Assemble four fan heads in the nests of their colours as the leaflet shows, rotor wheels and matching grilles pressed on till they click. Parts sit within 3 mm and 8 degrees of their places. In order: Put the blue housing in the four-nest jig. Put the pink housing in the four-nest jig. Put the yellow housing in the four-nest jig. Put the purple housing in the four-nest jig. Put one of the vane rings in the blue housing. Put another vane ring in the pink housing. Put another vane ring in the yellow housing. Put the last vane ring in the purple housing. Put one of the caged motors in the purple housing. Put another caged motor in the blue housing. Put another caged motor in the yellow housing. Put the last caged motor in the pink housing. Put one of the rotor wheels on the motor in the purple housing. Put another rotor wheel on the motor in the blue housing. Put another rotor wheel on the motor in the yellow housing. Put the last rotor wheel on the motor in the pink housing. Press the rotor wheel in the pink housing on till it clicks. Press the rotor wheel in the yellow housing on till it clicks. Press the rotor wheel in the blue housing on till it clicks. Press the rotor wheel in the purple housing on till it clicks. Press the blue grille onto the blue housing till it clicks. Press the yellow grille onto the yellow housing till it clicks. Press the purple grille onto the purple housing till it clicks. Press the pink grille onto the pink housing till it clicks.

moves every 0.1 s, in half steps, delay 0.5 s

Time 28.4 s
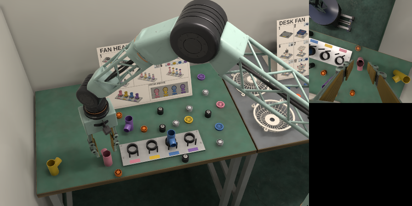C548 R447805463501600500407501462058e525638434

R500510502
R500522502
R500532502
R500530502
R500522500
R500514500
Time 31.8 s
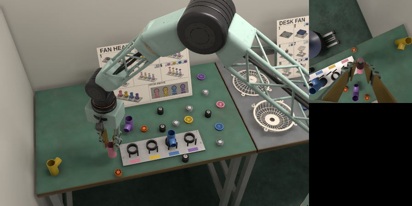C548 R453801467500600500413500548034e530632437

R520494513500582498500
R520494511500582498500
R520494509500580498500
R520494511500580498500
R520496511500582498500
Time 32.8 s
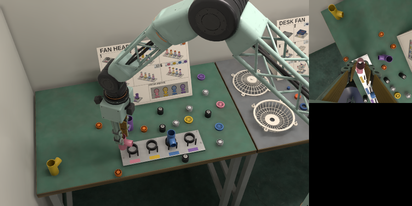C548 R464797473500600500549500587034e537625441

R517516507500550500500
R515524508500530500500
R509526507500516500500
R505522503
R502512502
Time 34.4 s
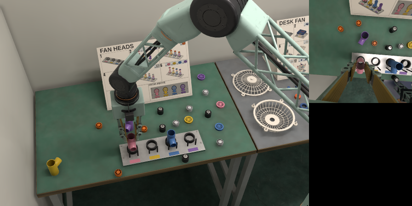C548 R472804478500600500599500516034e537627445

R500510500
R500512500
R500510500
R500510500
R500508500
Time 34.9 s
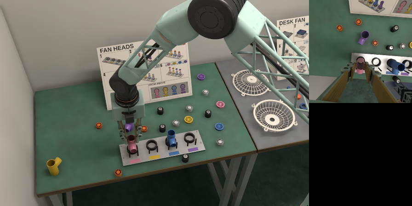C548 R472807478500600500599500516034e536629446

R500506500
hold
hold
R500500500
hold
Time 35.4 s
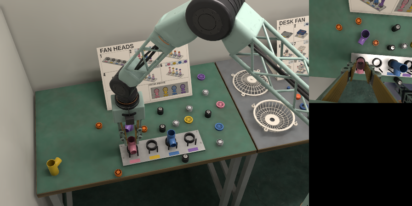C548 R472810478500600500599500516034e535631446

hold
R500500500500500500524
hold
hold
hold
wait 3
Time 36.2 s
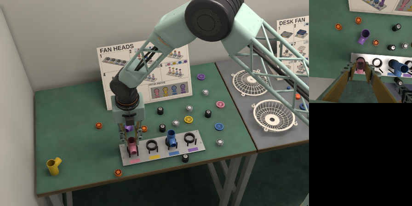C548 R472810478500600500599500516035e535631446

R500488500
R498474500
R487454496500496500500
R470442491500488500500
R438444480500466500500
R406458471500444498500
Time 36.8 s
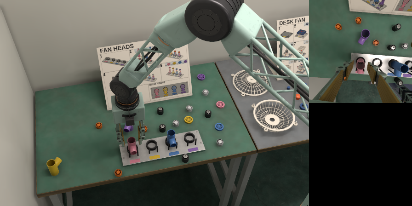C548 R472810478500600500599500516058e536630446

R387480466500432498500
R383492464500428500500
R380498463500426502500
R378506461500426502500
R380512463501426504500
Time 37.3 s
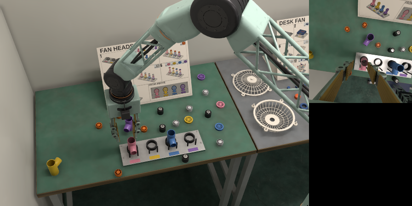C548 R462797475499600500594501533058e535627440

R380516463499426504500
R383518464499426504500
R383522466499430506500
R396524468499436506500
R410528472501446506500
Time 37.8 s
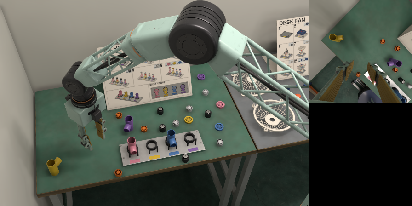C548 R430795465502600500552499585058e519646432

R430530479501466506500
R447530484501484506500
R466526491
R485522496
R496512501499500504500
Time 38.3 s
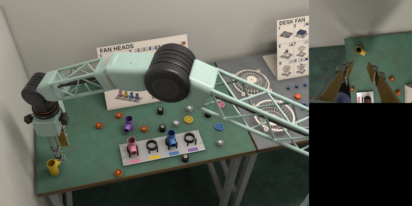C548 R401799456503600500490501600058e505677427

hold
hold
hold
hold
R500512498
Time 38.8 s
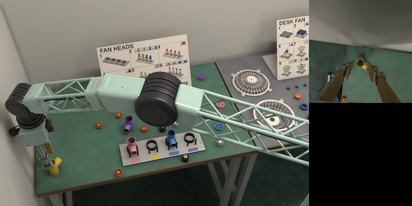C548 R391805453501600500479500598058e501690425

R502524498
R504532497
R502530500
R500524500
R500518500
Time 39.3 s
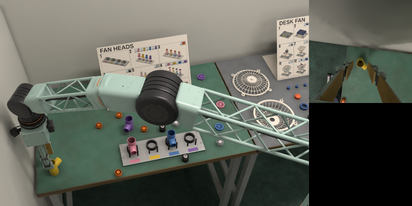C548 R391805453500600500479500598058e501689426

hold
R500500500
hold
hold
R500500500500500500469
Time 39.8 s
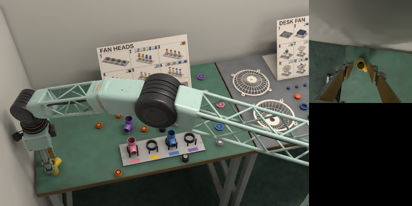C548 R392813453500600500479500598058e501692426

hold
hold
hold
hold
hold
R502494500
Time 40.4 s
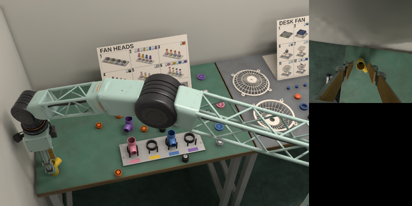C548 R392813453500600500479500598058e501692426

R506482501
R521468507500510500504
R547458515500528500500
R570452521500546500500
R587450526500562498500
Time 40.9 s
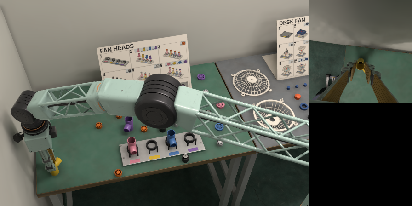C548 R392813453500600500479500598034e501692426

R598454529499572496500
R606456531497578494500
R613458532497582494500
R615460536497586494500
R615464536497586494500
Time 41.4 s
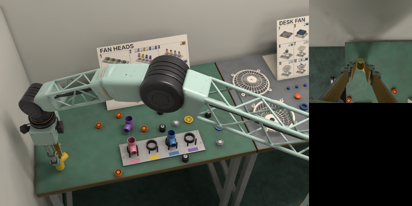C548 R404804456498600500505500600034e510664428

R615468536499586492500
R613472534499584492500
R613476534499586494500
R615478534497586494500
R613484536497586494500
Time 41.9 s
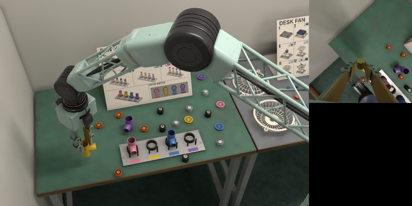C548 R433793465497600500573502568034e527635434

R611496537497584494500
R611510535499582494500
R602526532499572494500
R577548524499542494500
R547564517499514496500
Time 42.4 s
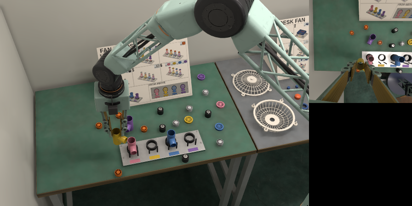C548 R465786474497600500600503494033e544616440

R522566509501502496500
R509554503
R500534500
R500520500
R500508500
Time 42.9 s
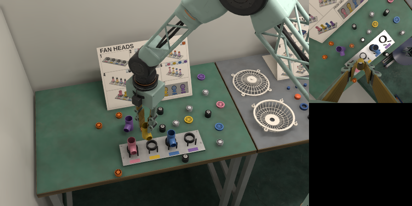C548 R491793482499600499579501439033e551614448

hold
hold
hold
hold
R500504502500506500500
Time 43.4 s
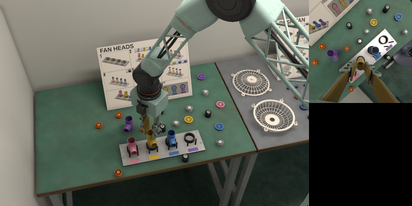C548 R492803482500600500579500439033e547620450

R502508502500512500500
R502510502500510500500
R500510502
R500510500
R500512500
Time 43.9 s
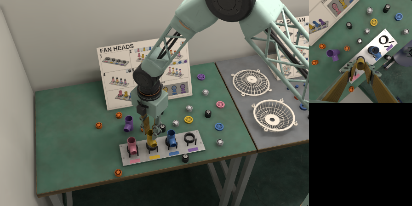C548 R492804482500600500578500438033e547620450

R500510500
R500510500
R500510500
R500510500
R500510500
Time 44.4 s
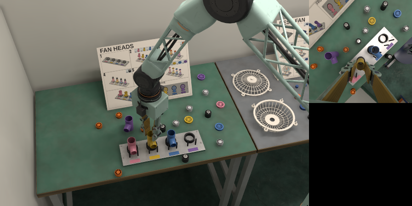C548 R493807483500600500575500434033e546621451

R500508500
R500506500
hold
hold
R500500500500500500524
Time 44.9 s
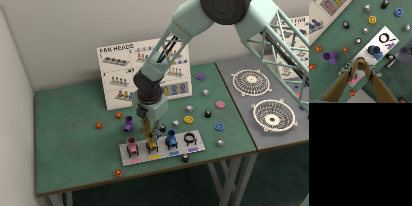C548 R493809483500600500576500434033e545623452

hold
hold
hold
hold
hold
hold
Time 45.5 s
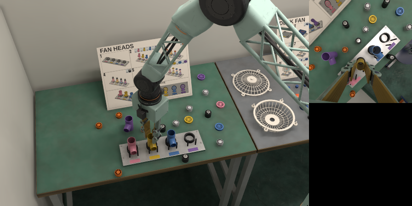C548 R493810483500600500576500434034e544624452

R500490500
R500476500
R489456510500496500500
R474444527500488500500
R452452552500476500500
R427472577500466500500
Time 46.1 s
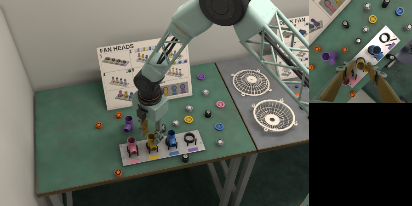C548 R493810483500600500576500434058e544623452

R419496584500462498500
R424512581500462500500
R438522567500470502500
R453530550503480504500
R470532529
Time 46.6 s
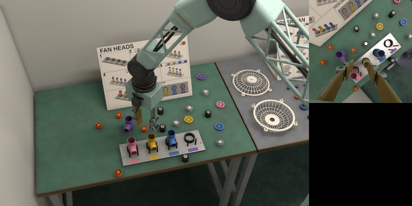C548 R483798493500600500585500448058e547622454

R488524512
R497516505503500504500
hold
R500504500
hold
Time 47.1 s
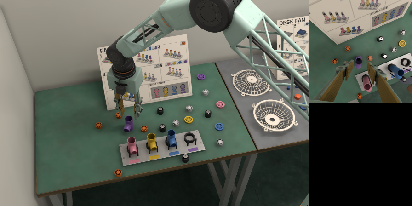C548 R468803509502600499595498469058e539638463

hold
hold
R498510500
R498524500
R498532500
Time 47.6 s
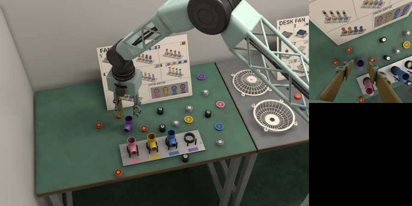C548 R468805509500600500595500469058e539639463

R500530500
R500522500
R500516500
R500506500
R500502500
hold
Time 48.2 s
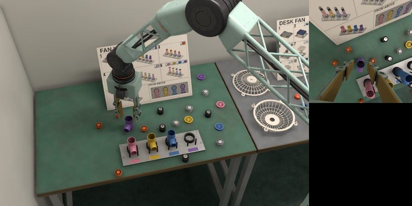C548 R467810509500600500595500469058e537643464

hold
R500500500500500500469
hold
hold
hold
hold
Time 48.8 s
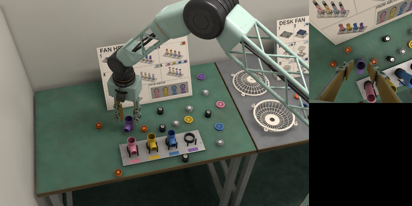C548 R467813509500600500595500469058e536644465

hold
R500492500
R502478500
R513458496500496500504
R537440490500492500500
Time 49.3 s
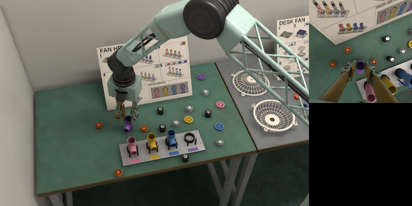C548 R467813509500600500595500469034e536644465

R566432483500488500500
R593434475500482498500
R609446470497476496500
R618456468497474494500
R620466468497474494500
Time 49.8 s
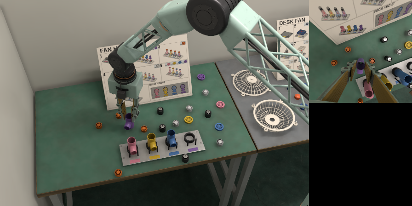C548 R471805508499600501596501472034e541636462

R622472468497474494500
R622482468497474492500
R622496468497474492500
R613516469497476494500
R591536475497482494500
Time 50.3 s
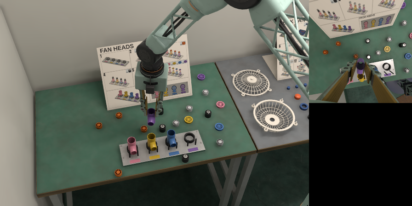C548 R500791501497600502600503493034e559612457

R560552484497490494500
R529560493
R512552496
R504534499
R502516500502500500500
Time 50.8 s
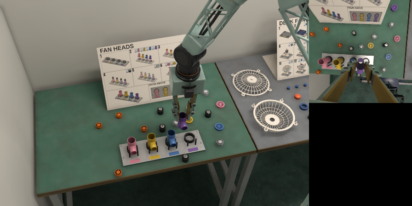C548 R530792492498600501599502515034e572602458

R500506500
hold
hold
hold
R500502500
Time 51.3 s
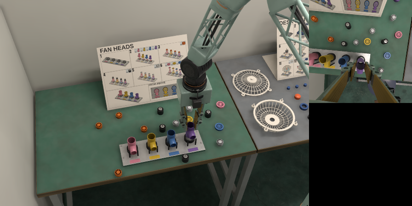C548 R534803491500600500599500517034e567609463

R500506502500502500500
R500510502
R500510500
R500510500
R500510500
R500510500
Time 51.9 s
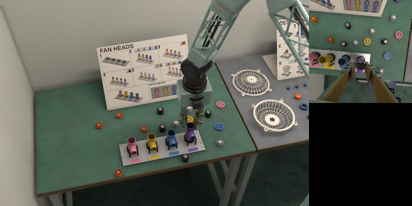C548 R534804491500600500599500516034e567610463

R500510500
R500510500
R500510500
R500508500
R500508500
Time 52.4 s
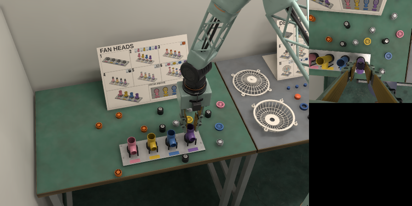C548 R534807491500600500599500516034e565612465

R500508500
hold
R500502500
hold
hold
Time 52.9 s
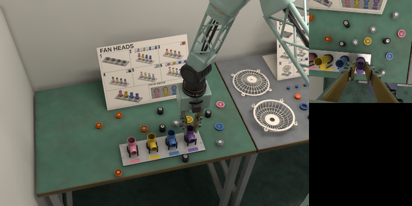C548 R534810491500600500599500516034e564614466

hold
R500500500500500500520
hold
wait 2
R500498500
R500488500
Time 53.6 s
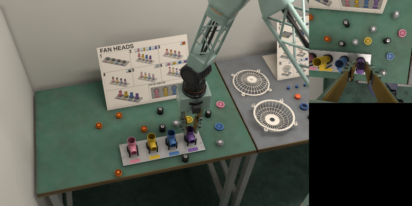C548 R534810491500600500599500516035e564614466

R496474501
R481460505
R458456513
R427468522500498500500
R400486531500496500500
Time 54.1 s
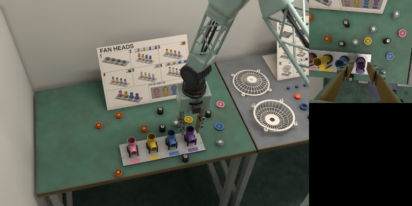C548 R534809491500600500599500516054e564614466

R384506533500494498500
R384518535
R388530533500496502500
R394538532
R409546527503496506500
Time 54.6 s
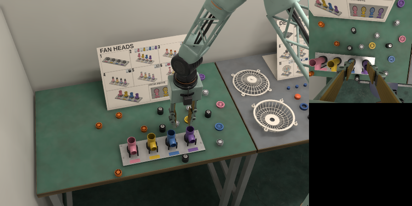C548 R519801496500600500598500517054e562612461

R429552522
R456554513
R477552506
R492538501
R498524500
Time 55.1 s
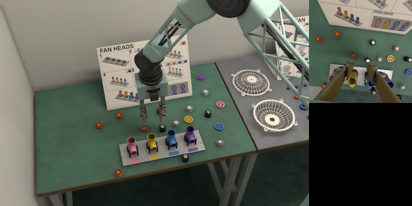C548 R490808504503600499598497521054e547630464

hold
R500504500
hold
hold
R500508500
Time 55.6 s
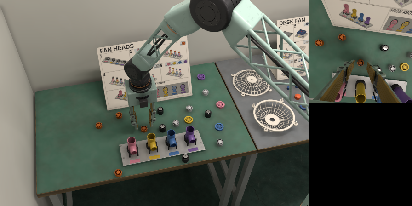C548 R484820506501600500598499521054e541640467

R500516502
R498522502
R500520500
R500516498
R500512500
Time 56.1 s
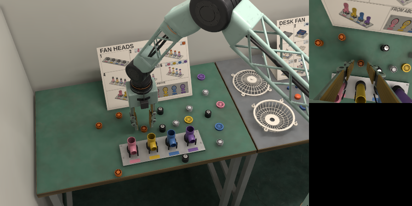C548 R484820506500600501598500521054e540640467

hold
hold
hold
hold
R500500500498500500469
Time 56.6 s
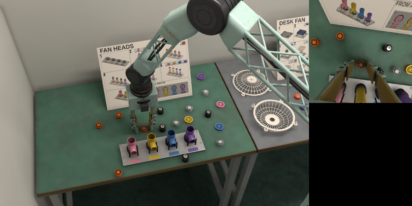C548 R484825507500600500598500521054e539644468

hold
R500502500500500500500
hold
R500500500
hold
R500498500
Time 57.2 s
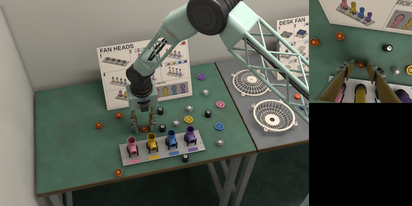C548 R484825507500600500598500521054e539644468

R500488500
R502474500
R507450495
R516432489
R537418476
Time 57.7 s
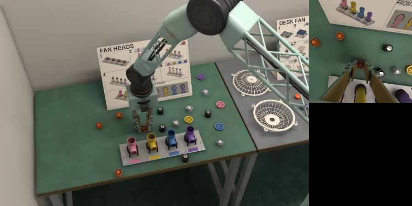C548 R484825507500600500598500522028e539644468

R560422460
R575434449
R582448446
R579468449
R570482454
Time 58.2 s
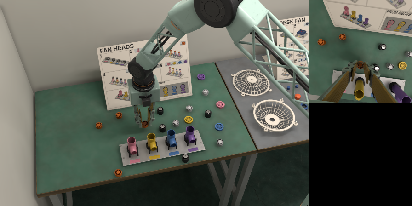C548 R488811504499600501598501522028e546631464

R553498465
R540510473
R520516487
R507516495
R502510500
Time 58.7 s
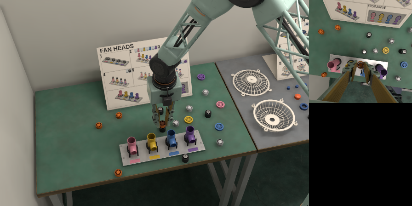C548 R508798491498600502598502522028e558612455

hold
hold
R500502500
R500506500
R500508500
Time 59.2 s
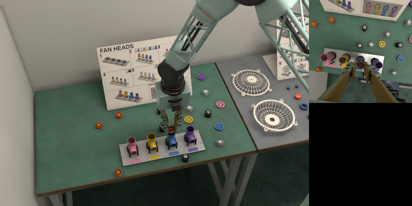C548 R514802487500600500598500522028e558612456

R500510500
R500510500
R500510500
R500510500
R500510500
R500508500
